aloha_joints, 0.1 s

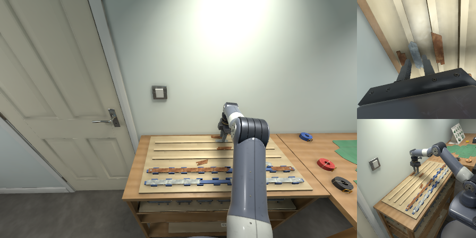R joints 6 62 41 0 77 77, 685 -66 60, 0 0 -100, -99 -12 0, 31. Torso joints 483. Base. Camera 29 162 674, 80 8 -59, 10 -99 0
[0.105, 1.075, 0.719, -0.001, 1.348, 1.350, 0.28, 0.483, 0.000, 0.000, 0.000]

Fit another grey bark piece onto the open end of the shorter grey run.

[0.105, 1.078, 0.724, -0.001, 1.338, 1.351, 0.28, 0.483, 0.000, 0.000, 0.000]
